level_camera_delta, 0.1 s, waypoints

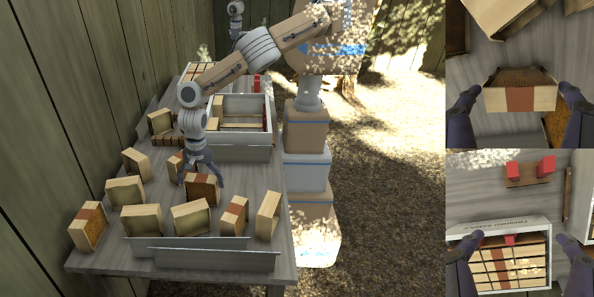R 52 492 1519, 0 100 0, -25 0 -97, 111, tips 0 -64 146, 0 64 146. L -98 629 691, 0 100 0, -98 0 19, 121, tips 0 69 146, 0 -68 147. Base. Camera 728, -2 58 81, 100 4 0

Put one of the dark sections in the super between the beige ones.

R500500500501499500499t500500500i500500500 L500500500500501501481t500488500i500512500 B500499500
